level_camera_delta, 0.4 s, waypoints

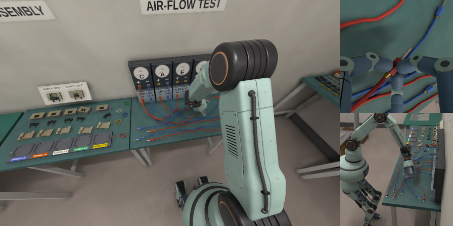R 241 639 503, 50 80 34, 82 -31 -48, 9, tips 0 -14 133, 8 4 131, -12 8 133. Base. Head -10 54. Camera 693, 0 81 59, 100 0 0

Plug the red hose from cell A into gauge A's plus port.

R474491410486477501491t500508494i495498497m510490490 B500500500 E499499
